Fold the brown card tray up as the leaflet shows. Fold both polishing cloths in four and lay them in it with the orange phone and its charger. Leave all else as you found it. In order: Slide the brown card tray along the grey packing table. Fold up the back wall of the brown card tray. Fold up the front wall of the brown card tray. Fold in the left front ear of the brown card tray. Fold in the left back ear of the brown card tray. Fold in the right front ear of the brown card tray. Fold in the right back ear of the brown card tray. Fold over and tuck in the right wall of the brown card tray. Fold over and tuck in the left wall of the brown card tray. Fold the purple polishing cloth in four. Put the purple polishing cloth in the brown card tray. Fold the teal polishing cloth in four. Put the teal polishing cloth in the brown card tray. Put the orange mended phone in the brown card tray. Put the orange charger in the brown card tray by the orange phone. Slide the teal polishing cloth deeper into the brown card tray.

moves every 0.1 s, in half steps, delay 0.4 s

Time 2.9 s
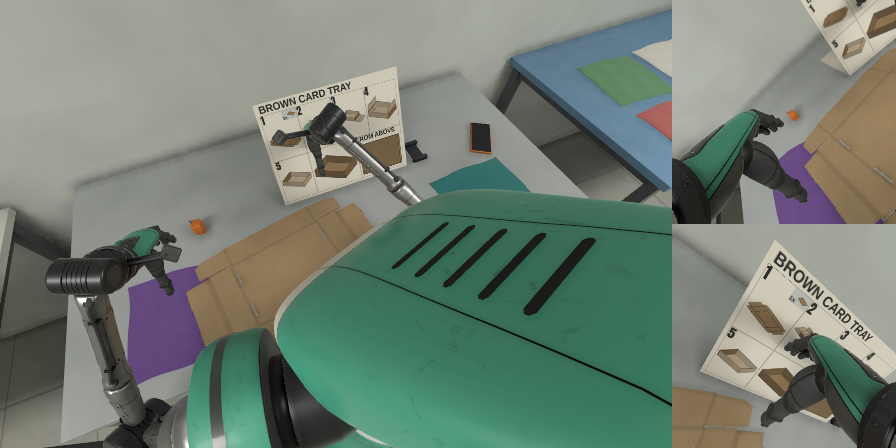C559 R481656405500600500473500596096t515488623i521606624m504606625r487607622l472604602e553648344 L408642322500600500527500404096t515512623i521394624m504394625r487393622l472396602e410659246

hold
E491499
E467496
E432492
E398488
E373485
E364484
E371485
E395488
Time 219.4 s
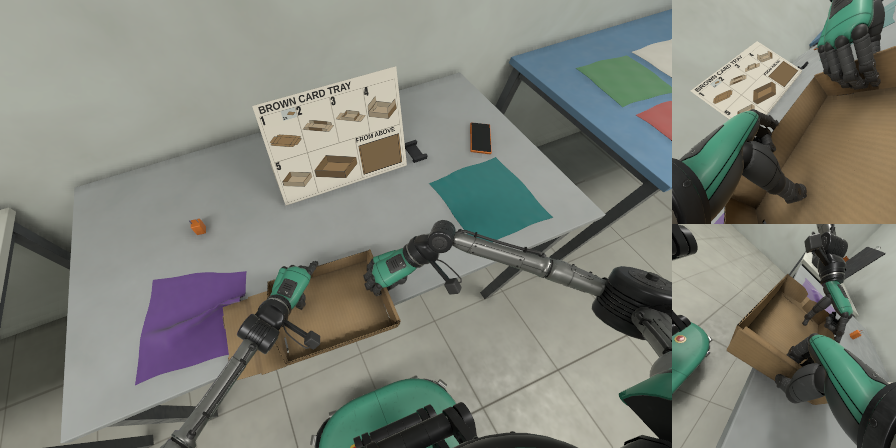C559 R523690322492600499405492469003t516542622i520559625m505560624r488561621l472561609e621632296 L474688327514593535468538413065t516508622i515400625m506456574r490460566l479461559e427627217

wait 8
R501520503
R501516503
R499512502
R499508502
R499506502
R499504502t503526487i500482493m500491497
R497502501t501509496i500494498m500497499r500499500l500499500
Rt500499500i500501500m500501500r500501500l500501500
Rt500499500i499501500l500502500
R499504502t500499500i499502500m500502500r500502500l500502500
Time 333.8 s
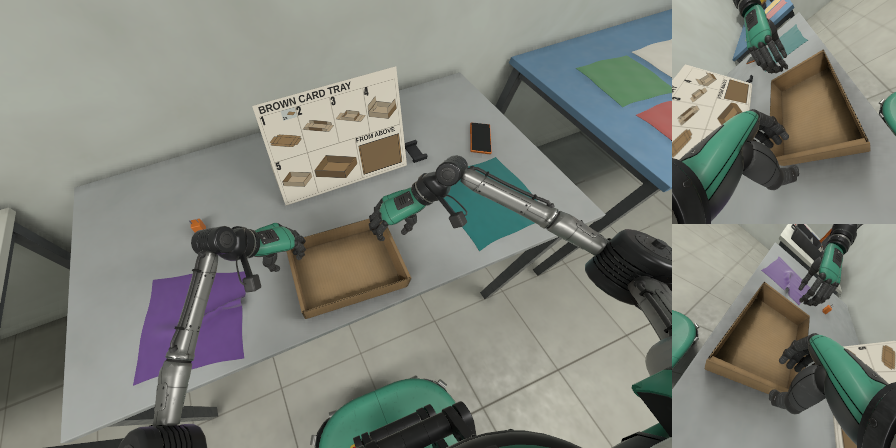C559 R529671352500600500401500487044t515517624i521576626m504576625r488577622l472579610e617619306 L463668336500600500420501440044t515482624i521424625m504424625r487423621l473422610e436626241

R494498517502538501500 L508500531503474499500
R493498519502540501500 L508500531503474499500
R495498519502540501500 L508500531502472501500
R494498517502540501500 L507498533500472500500
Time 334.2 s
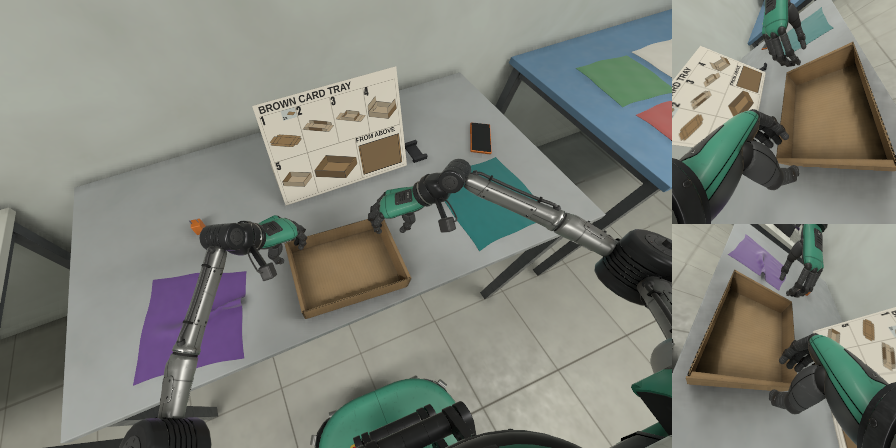C559 R528670355499600500401499514044t515517624i521576626m504576625r488577622l472579610e619618305 L465668342501600501432501427044t515482624i521424625m504424625r487423621l473422610e437626243

R494498517501540503500 L505498532500474500500
R494498517501540503500 L507500533502474501500
R494496517502540501500 L507500533502474501500
R494498515500538500500 L508498531502474501500
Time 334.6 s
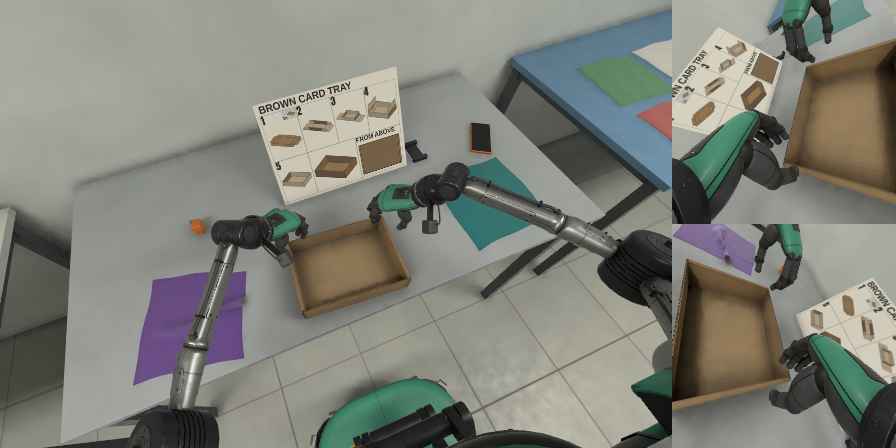C559 R526670359499600502409499540044t515517624i521576626m504576625r488577622l472579610e620618305 L466668348501600501447502415044t515482624i521424625m504424625r487423621l473422610e440626246

R494498515500538500500 L507498528502476501500
R494498515500536500500 L507500528502476501500
R494498515502534501500 L505500527502476501500
R495500513502532501500 L505498525502478501500
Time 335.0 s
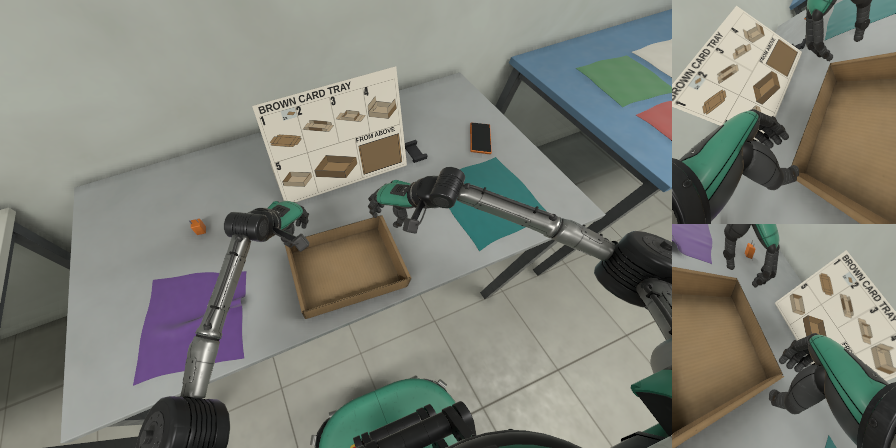C559 R525669363499600502423498564044t515517624i521576626m504576625r488577622l472579610e618620305 L468668355501600502464502407044t515482624i521424625m504424625r487423621l473422610e443626250

R495500513502530501500 L504498523500480500500
R496498511500528500500 L507498522501482498500
R496498511500526500500e481498506 L506500519502484501500
R497498509500522500500 L505500517502486501500
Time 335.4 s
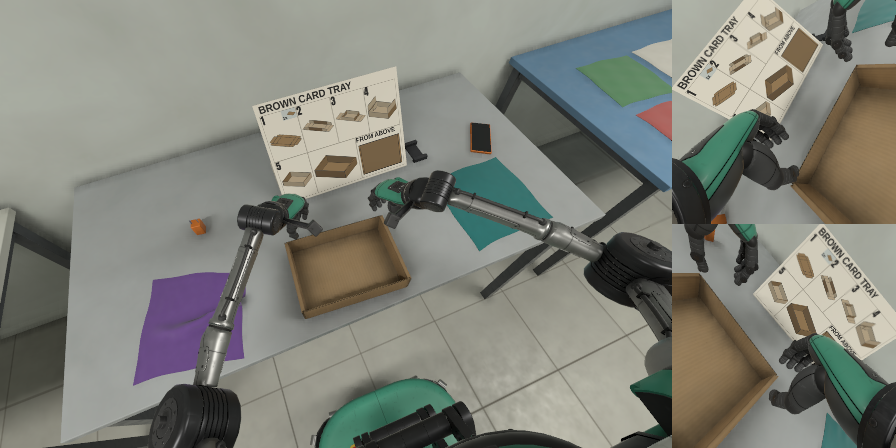C559 R524669366499600503441497581044t515517624i521576626m504576625r488577622l472579610e615621305 L469668360500600503480503402044t515482624i521424625m504424625r487423621l473422610e447626253

R497498508502516501500 L501500513502488501500
R499500502500510500500 L502500507500492500500
R500498500 L501498503
hold
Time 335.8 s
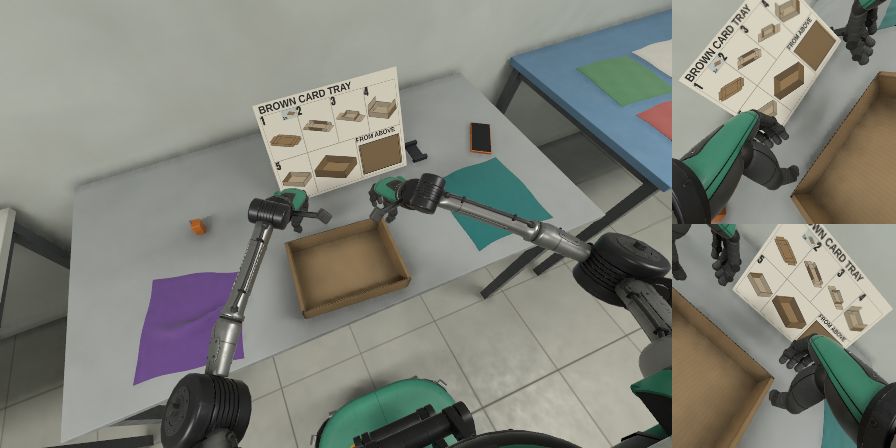C559 R523669369499600503458497591044t515517624i521576626m504576625r488577622l472579610e611622306 L470668365501600503493503400044t515482624i521424625m504424625r487423621l473422610e450625256

hold
hold
R500500500
B500503500
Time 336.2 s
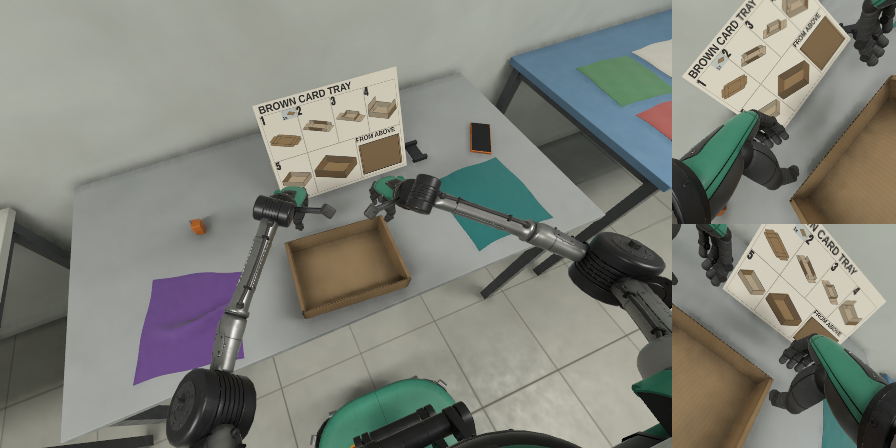C559 R523669369499600503461497592044t515517624i521576626m504576625r488577622l472579610e610622306 L470668366500600503495503400044t515482624i521424625m504424625r487423621l473422610e451625257

B500509500
B499517500
B499525500
B498533501
B498540501
B498546500
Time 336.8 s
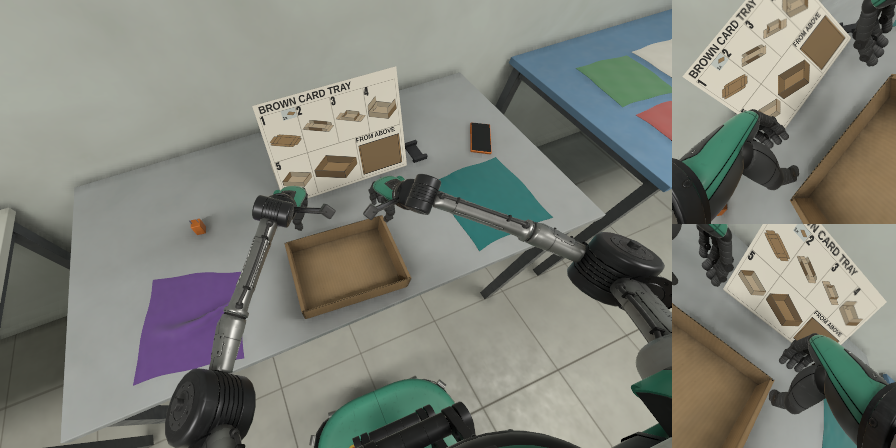C559 R522669368498600503461497592044t515517624i521576626m504576625r488577622l472579610e607622305 L469668365500600503495503400044t515482624i521424625m504424625r487423621l473422610e448625256

B498552500
B497557500
B497561501
B497563501
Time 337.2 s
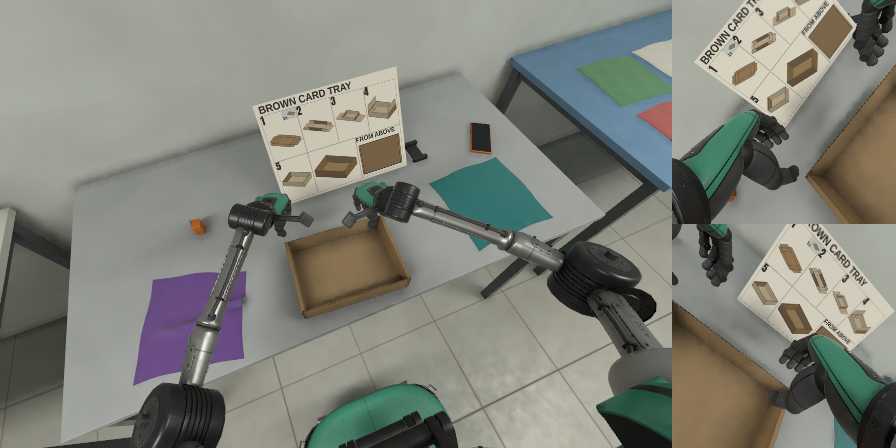C559 R508669363499600503461497592044t515517624i521576626m504576625r488577622l472579610e593622299 L455668359500600503495503400044t515482624i521424625m504424625r487423621l473422610e433625250

B497565501
B497566500
B497566500
B497564500
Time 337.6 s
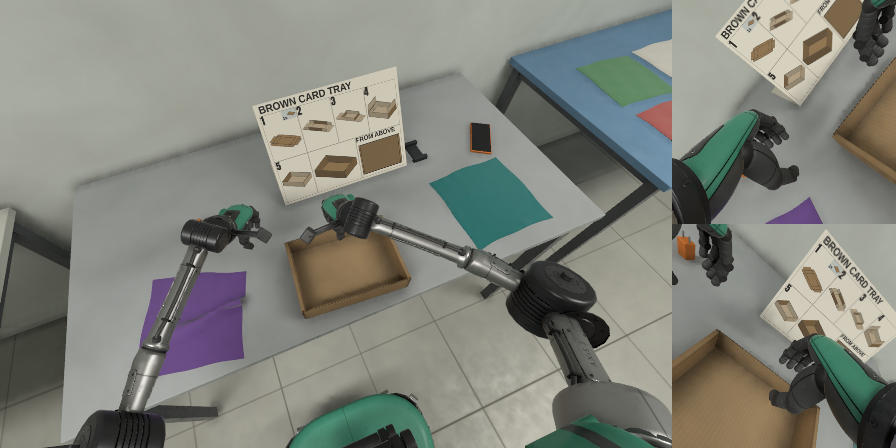C559 R486669354499600503461497592044t515517624i521576626m504576625r488577622l472579610e570622290 L433668350500600503495503400044t515482624i521424625m504424625r487423621l473422610e411625240

B497562501
B498559501
B498554501
B498548500
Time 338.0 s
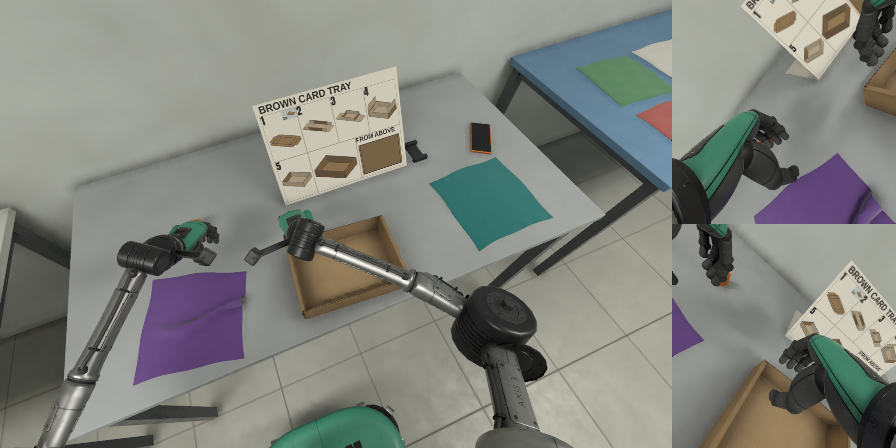C559 R461669343499600503461497592044t515517624i521576626m504576625r488577622l472579610e545622280 L408668340500600503495503400044t515482624i521424625m504424625r487423621l473422610e386625230

B498542500
B498536500
B498529500
B499521500
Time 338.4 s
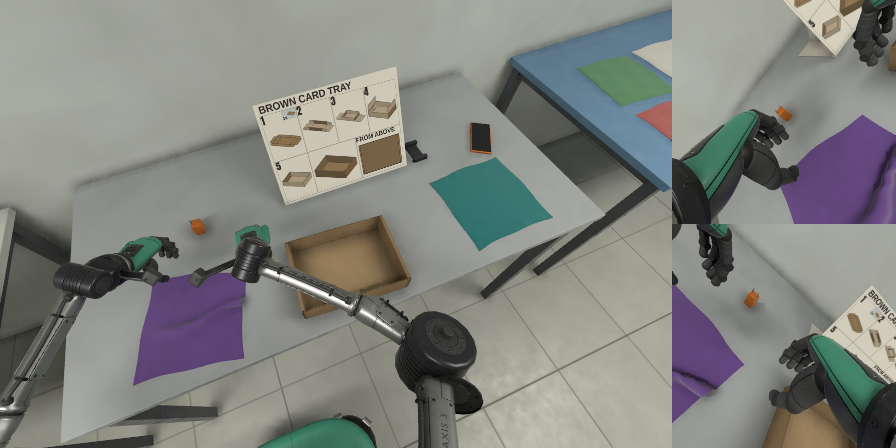C559 R437669333499600503460497592044t515517624i521576626m504576625r488577622l472579610e525622271 L384668330501600503495503400044t515482624i521424625m504424625r487423621l473422610e366625221

B500513500
hold
hold
hold
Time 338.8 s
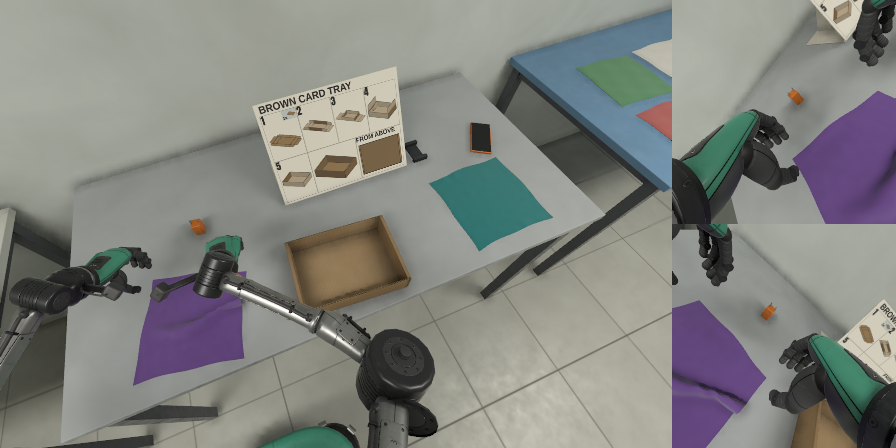C559 R426669329499600503460497592044t515517624i521576626m504576625r488577622l472579610e513622266 L373668325501600503495503400044t515482624i521424625m504424625r487423621l473422610e354625216

hold
hold
hold
hold
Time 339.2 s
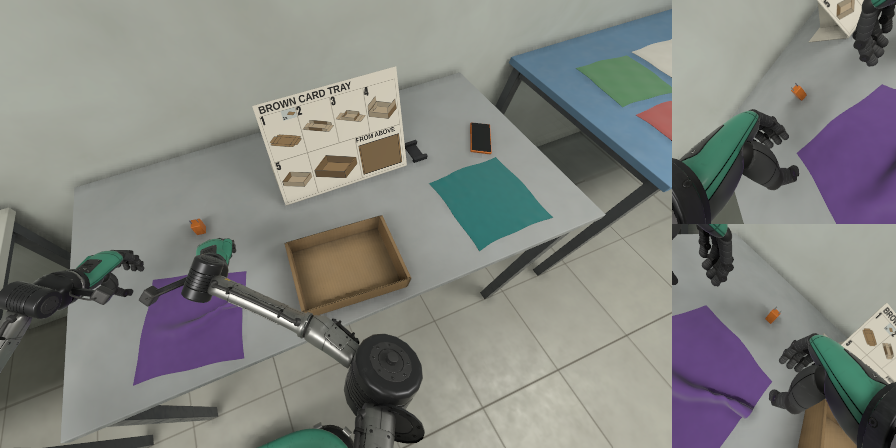C559 R425669328499600503460497592044t515517624i521576626m504576625r488577622l472579610e512622266 L372668324500600503495503400044t515482624i521424625m504424625r487423621l473422610e353625216

hold
R502516501 L502516501
R502532501500502500500 L503532503
R501548503500504500500 L503550503
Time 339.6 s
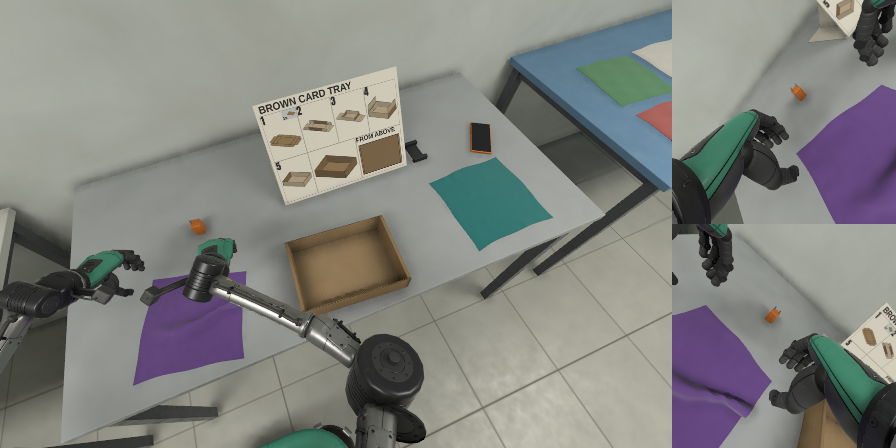C559 R424669328499600503460497592044t515517624i521576626m504576625r488577622l472579610e512622266 L371668324500600503495503400044t515482624i521424625m504424625r487423621l473422610e353625216

R500554504500506500500 L505554504498498499500
R503558503 L505560504
R503556503500504500500 L506558507499498502500
R503550503502504501500 L505552504
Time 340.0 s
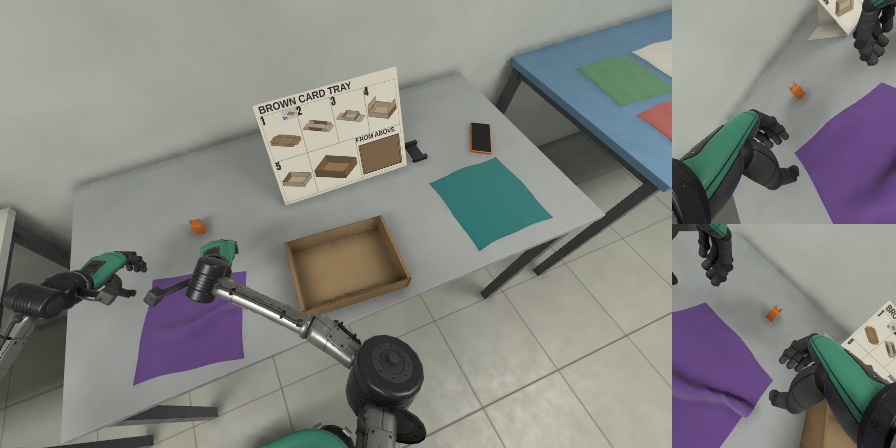C559 R425673328499600503461497592044t515517624i521576626m504576625r488577622l472579610e511624265 L372672325500600503495503400044t515482624i521424625m504424625r487423621l473422610e355626216

R501542503502504501500 L505542504
R502528501 L499528502
R500516500 L500516500
R500514500 L499512497
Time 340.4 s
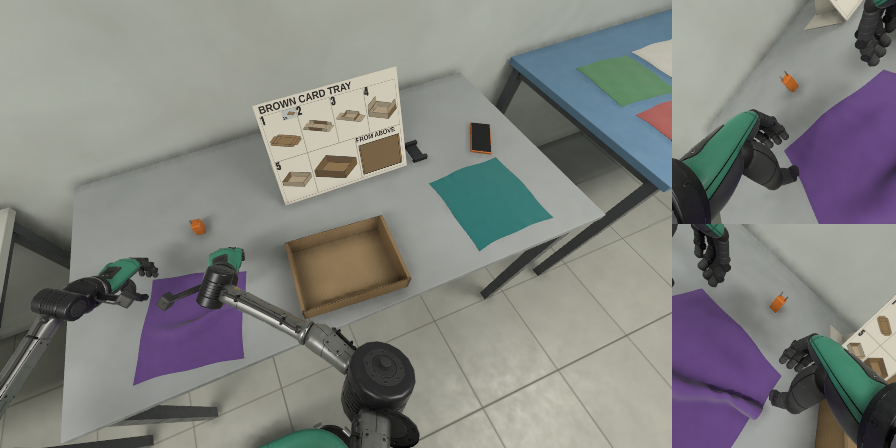C559 R425685329499600502464497593044t515517624i521576626m504576625r488577622l472579610e509628263 L373685326500600502497502400044t515482624i521424625m504424625r487423621l473422610e360628218

R500514500 L501514498
R501514498 L500516500
R502514501 L500516500
R500514500 L502512501
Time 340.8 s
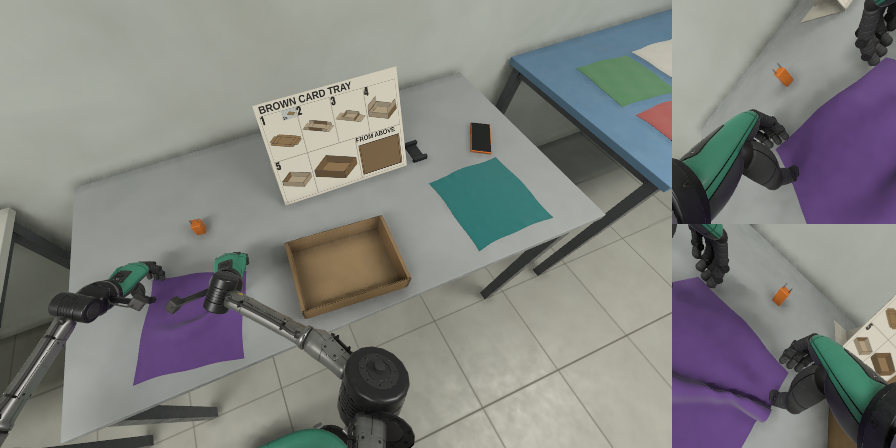C559 R425690329499600503465497594044t515517624i521576626m504576625r488577622l472579610e508630262 L373690326500600502497502400044t515482624i521424625m504424625r487423621l473422610e362629218

R500510500 L502510501
hold
R500504500
hold
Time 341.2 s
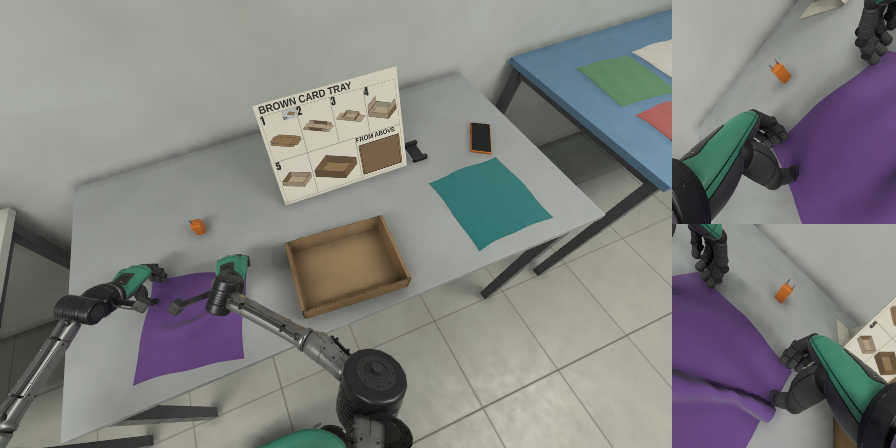C559 R425694329499600503465497594044t515517624i521576626m504576625r488577622l472579610e507631262 L373693326500600502497502400044t515483624i521424625m504424625r487423621l473422610e363630219

R500504500
Rt500503500i500497500m500497500r500497500l500499500 Lt501497500i500503500m500503500r500502500l500501500
Rt500506500i500495500m500495500r500495500l500496500 Lt501495500i500505500m500505500r500505500l500503500
Ri500495500 Li500505500
Ri500494500m500495500r500495500l500496500 Li500505500m500505500r500505500l500503500
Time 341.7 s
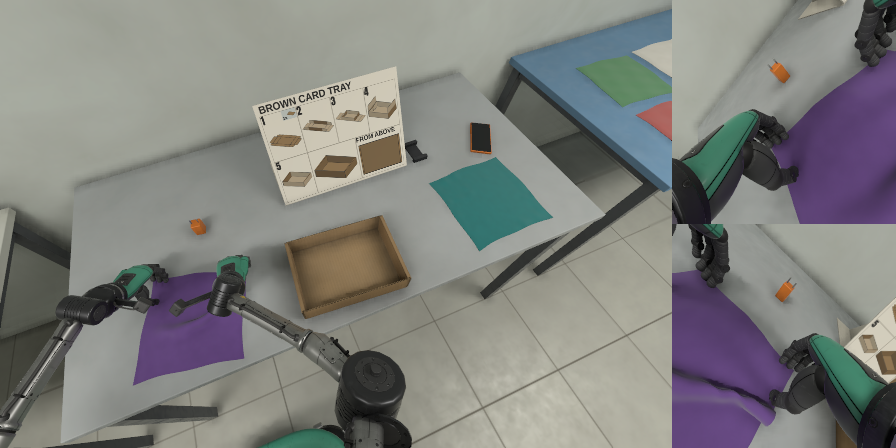C559 R425694329499600503465497594044t515518624i521576626m504576625r488577622l472579610e507631262 L373693326500600502497502400044t514483624i521424625m504424625r487423621l473422610e364630219

Rt501504500i500494500m500495500r500495500l500496500 Lt500496500i500505500m500505500r500504500l500503500
Ri500494500m500495500r500495500l500496500 Li500505500m500505500r500504500l500503500
Rt500504500i500494500m500495500r500495500l500496500 Lt500496500i500505500m500505500r500504500l500504500
Rt500504500i500494500m500495500r500495500l500495500 Lt501496500i500505500m500505500r500504500l500504500
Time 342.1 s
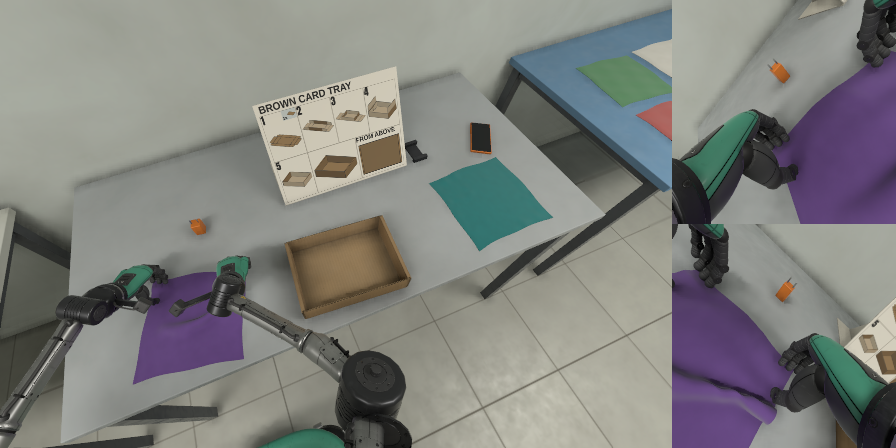C559 R425694329499600503465497594034t514522624i521571626m504571625r488572622l472575610e507631262 L373693326500600502497502400036t515480624i521429625m504429625r487428621l473425610e364630219

Rt500504500i500494500m500495500r500495500l500495500 Lt501496500i500506500m500505500r500504500l500504500
Rt500504500i500494500m500495500r500495500l500495500 Lt501496500i500506500m500505500r500504500l500505500
Rt500504500i500494500m500495500r500495500l500494500 Lt500496500i500506500m500505500r500504500l500505500
Rt500504500i500494500m500495500r500495500l500494500 Lt500496500i500506500m500505500r500504500l500505500
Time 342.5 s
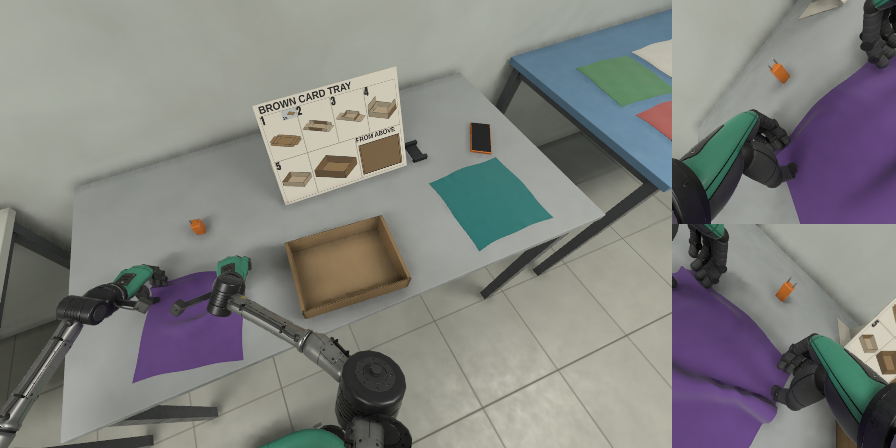C559 R425694329499600503465497594024t515525624i521563626m504564625r488565622l472570610e507631262 L373693326500600502497502400027t514477624i521435626m504435625r487433621l473429610e364630219

Rt500504500i500494500m500495500r500495500l500494500 Lt500496500i500506500m500505500r500504500l500506500
Rt500505500i500493499m500495500r500495500l500494500 Lt500495500i500506500m500505500r500504500l500506500
Rt501505500i500493499m500495500r500495500l500494500 Lt500495500i500506500m500505500r500504500l500506500
Rt501505500m500495500r500495500l500494500 Lt500495500i500506499m500505500r500504500l500506500
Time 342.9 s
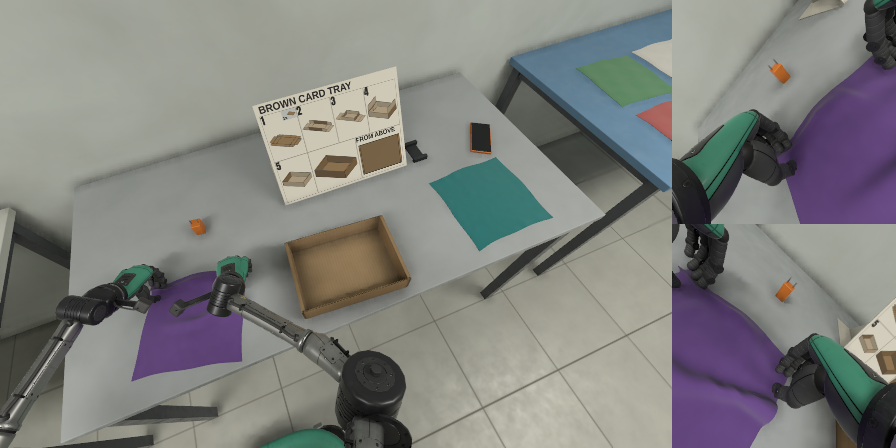C559 R425694329499600503465497594013t515529624i521556626m504558625r488559622l472563610e507631262 L373693326500600502497502400016t515473624i521442626m504441625r487438621l473435610e364630219

Rt500505500i500497499m500494500r500495500l500494500 Lt500495500i500506498m500505500r500504500l500506500
Rt500505500m500494500r500495500l501494499 Lt500494500m500505500r500505500l500506500
Rt500506500r500495500 Lt500494500m500505500r500505500l500506499
Rt500507499 Lt500493500r500505500l500505499
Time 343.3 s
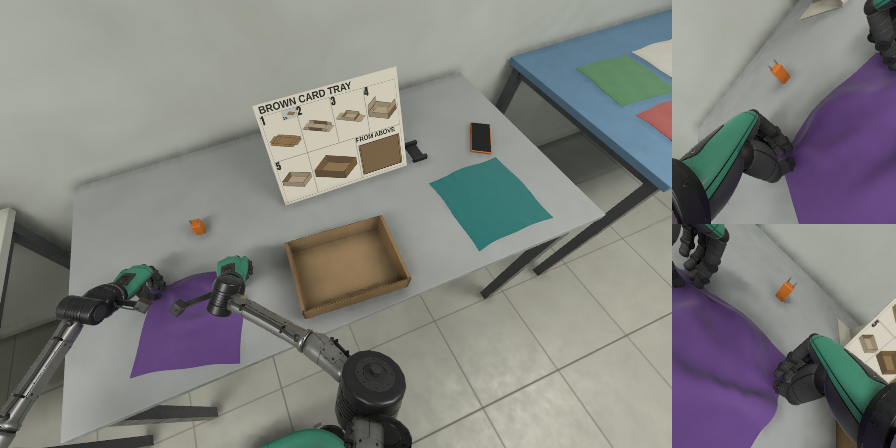C559 R425694329499600503465497594000t515535624i521548625m504552626r488553622l472555610e507631262 L373693327500600503497503400005t515469624i521449626m504447625r487443621l472443610e364630219

Rt500508499l500499500 Lt502482494i499507497m500505497r500506500
Rt500509499 Lt504466484i498517492m501510494r500504500
Rt500509499 Lt507455473i497525487m501514491
Rt501513496i499495498m501496498
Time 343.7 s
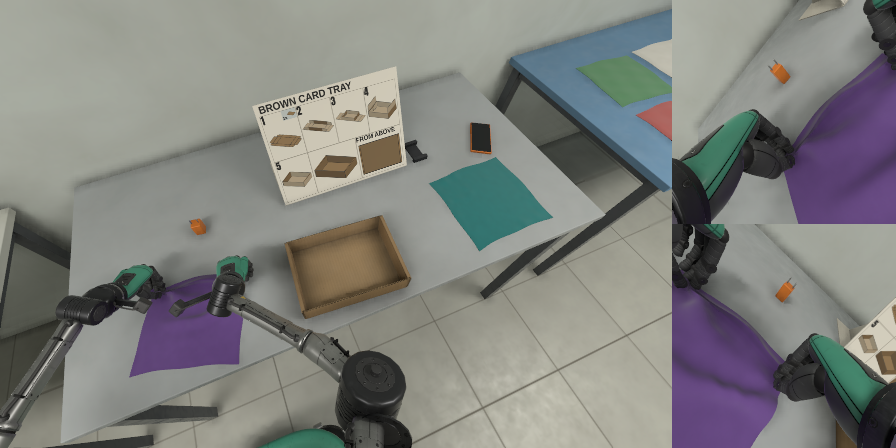C559 R425694329499600503465497594000t515536625i521547624m503549627r488547622l473549609e507631262 L373693326500600503497503400000t515465626i521450625m504451626r487450622l472451609e364630219

Rt504529487i498486494m501492495
Rt506542475i497478488m502487492
Rt507545472i497477487m502486492
hold
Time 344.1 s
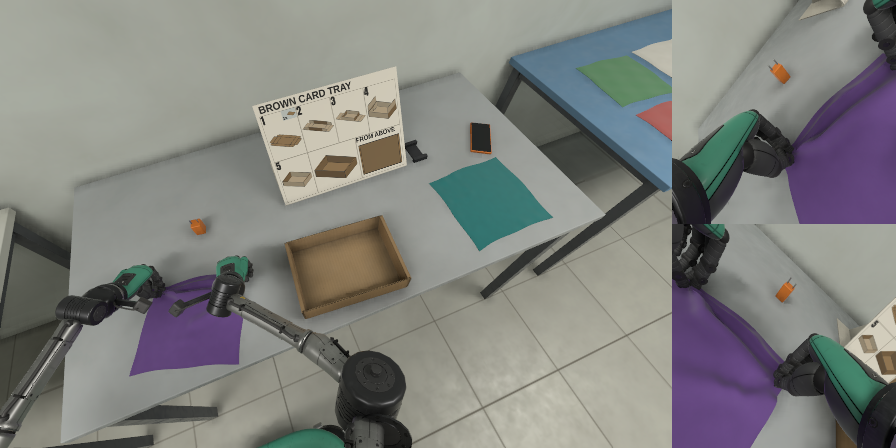C559 R425694329499600503465497594000t514539626i521548625m503548626r488547622l473549609e507631262 L373693326500600503497503400000t515463625i521451625m505451626r487453622l472451609e364630219

Rt509540475
Rt508537476
hold
hold
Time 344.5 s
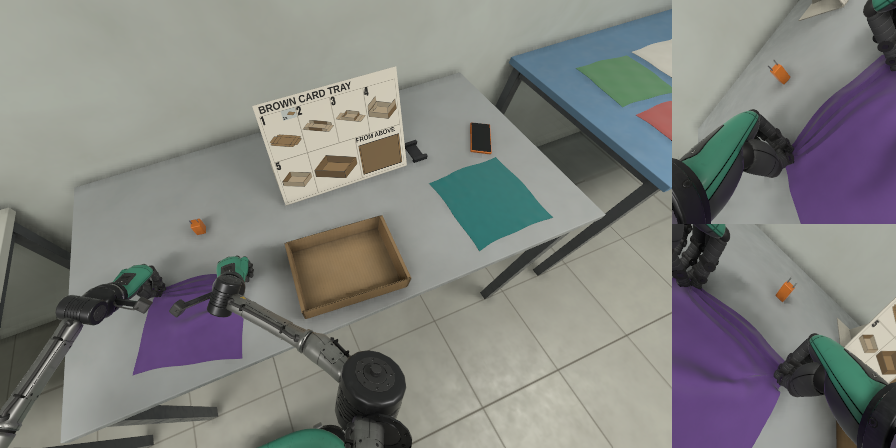C559 R425694329499600503465497594000t513546623i521547625m504546625r488547622l473549609e507631262 L374693326500600503497503400000t515463625i521450625m505451626r487453622l472451609e364630219

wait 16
R499496502 L497504497500500500500
R499490502504500501500 L498498495503500499500
R499482502506500502500e511492504 L498490495504500500500
R500478500506500502500 L498482495506500500500
R500474500506500502500 L500476494508500501500
R501474498507500503500 L502476494509500499500
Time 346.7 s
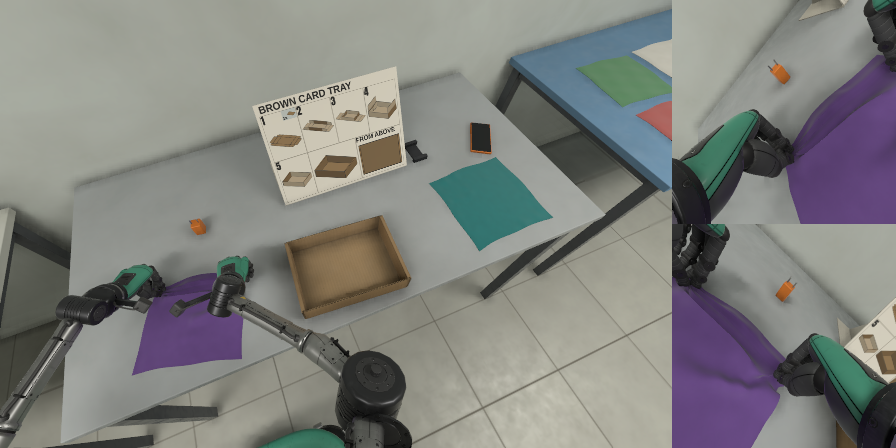C559 R426694329499600503465497594000t513546623i522548625m504546625r488547622l473549609e508631262 L373693326500600503497503400000t515463624i521450625m505451626r487453621l472451609e363630218

R501476498507500503500t502496501i499503500m500504500r500504500l500504500 L500476494509500499500
R500478500507500503500 L500476496509500499500
R500480500506500502500i499501500m500504500 L500480496
R500484500504500501500t503522489i499486494m500496497 L501484496504500500500
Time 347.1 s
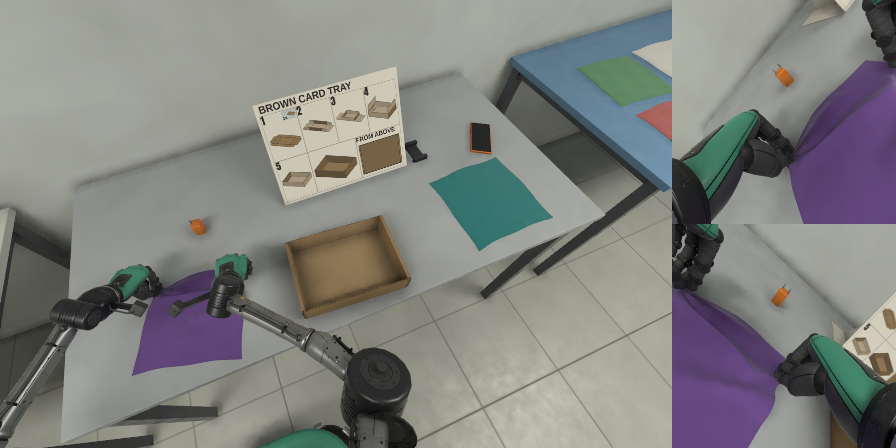C559 R425689329497600508466492594000t513546623i522548625m504546625r488547622l473549609e510630262 L373689325500600508497508400000t515462624i521450626m505451626r487453621l472451609e359632214

R500490500t503523489 Lt506458475
Rt502513494i499491496m500498499
Rt500501499i497497499m500501500
Rt500497501i498500500m500501501
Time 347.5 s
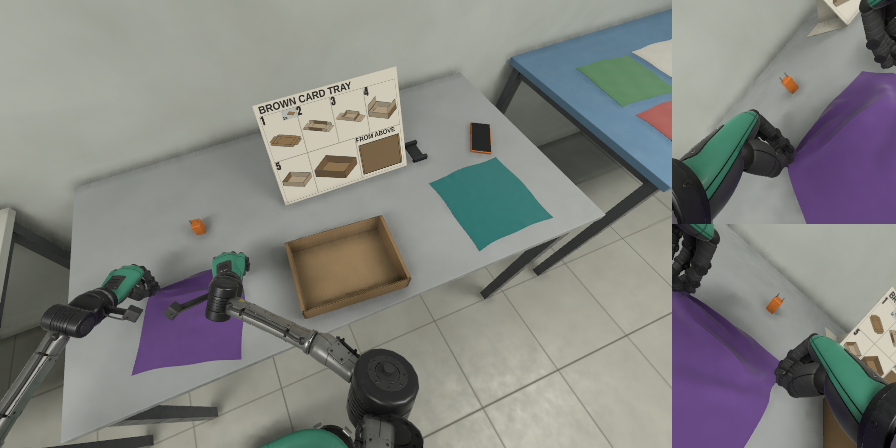C559 R425685330495599512466487593000t514544624i521552626m504549625r488550622l473553609e512629262 L373685325500599513497513401000t515462624i521450626m505451626r487453621l472451609e356633212

hold
Rt500493502i501506502m499504502r500501500 L500498500
Rt499478504i501523504m498514504r499510503l499504501
Rt497463504i503541502m497538505r499523505l498512503
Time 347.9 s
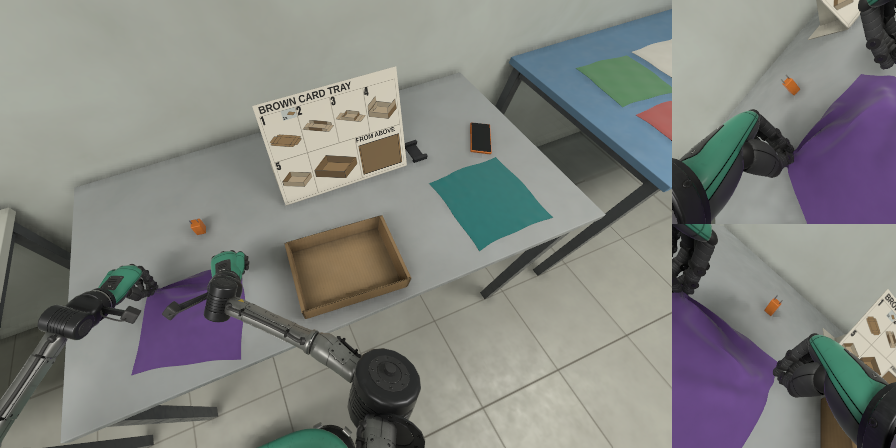C559 R425684330495599513466486593000t514547622i523552626m503550625r488551622l473553609e512629262 L373684325500599514497514401000t515462624i521450626m505451626r487453621l472451609e356633211

Rt501457500i500545496m499544501r499543502l496531501
Rt502464497i498531495m501540497r501544498l499541495
Rt502477497i497517496m503522496l501531494
Rt501488497i498509497m502511497
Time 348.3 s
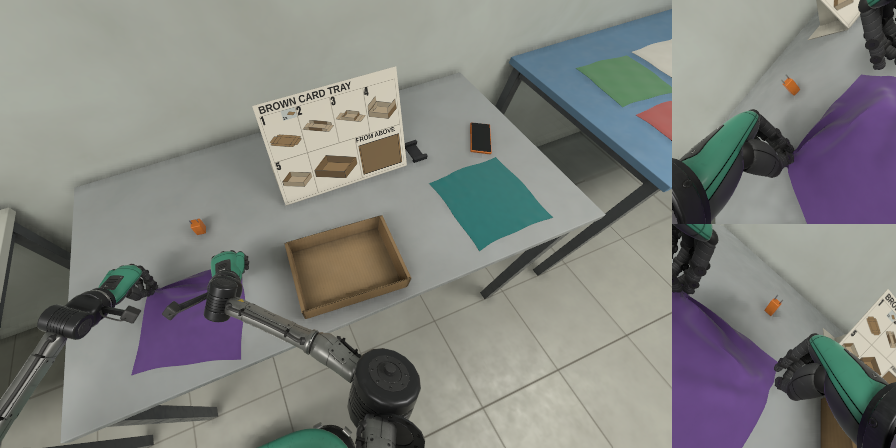C559 R425684330495599513466486593029t513526627i524574630m501565630r487561625l471557610e512629262 L373684325500599514497514401000t515462624i521450626m505451626r487453621l472451609e356633211

Rt500494498r500506498l502510495
Rt500497499m501502499
Ri499500500
hold
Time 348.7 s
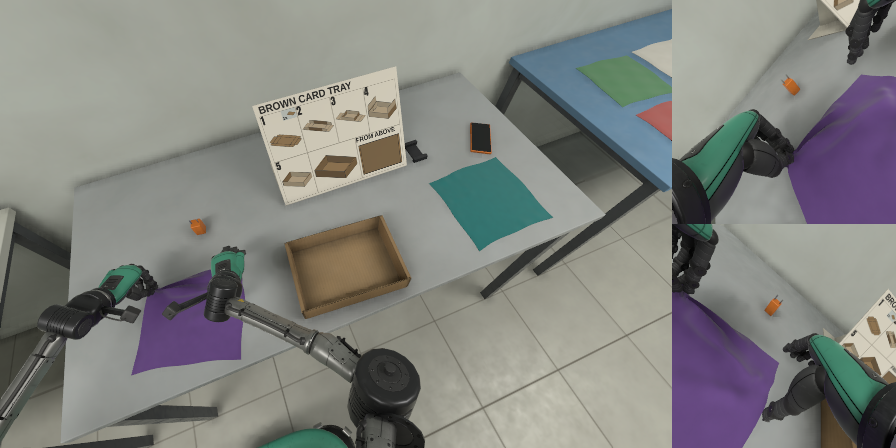C559 R425684330495599513466486593096t515490623i522606624m503605626r488604623l471598606e512629262 L373684325500599514497514401000t515462624i521450626m505451626r487453621l472451609e356633211

hold
hold
hold
hold
hold
